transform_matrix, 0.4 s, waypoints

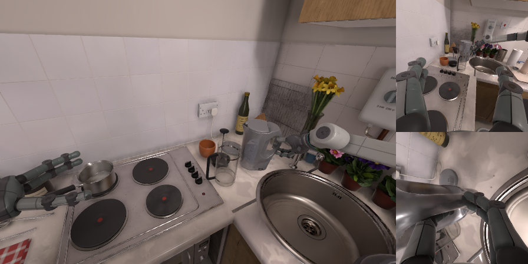R 484 -675 155, 71 0 -71, -63 -47 -62, 9, tips 0 -12 144, 12 11 147, -12 17 147. L 460 65 330, 20 -98 -7, -98 -21 6, 126, tips 0 75 145, 12 -74 147, -12 -74 147. Camera 119 -47 600, 76 -41 -51, -46 -89 3
right matrix: 0.333 -0.625 0.705 0.484 -0.881 -0.474 -0.004 -0.675 0.337 -0.620 -0.709 0.155; gripper: 0.009; thumb: 0.000 -0.012 0.144; index: 0.012 0.011 0.147; middle: -0.012 0.017 0.147
left matrix: 0.076 -0.976 0.203 0.460 -0.059 -0.207 -0.977 0.065 0.995 0.062 -0.073 0.330; gripper: 0.126; thumb: 0.000 0.075 0.145; index: 0.012 -0.074 0.147; middle: -0.012 -0.074 0.147

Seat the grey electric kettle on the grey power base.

right matrix: 0.325 -0.609 0.724 0.483 -0.889 -0.458 0.013 -0.674 0.324 -0.648 -0.690 0.194; gripper: 0.000; thumb: 0.000 0.016 0.128; index: 0.012 -0.012 0.134; middle: -0.012 -0.014 0.132
left matrix: 0.075 -0.976 0.203 0.460 -0.057 -0.207 -0.977 0.066 0.996 0.062 -0.071 0.330
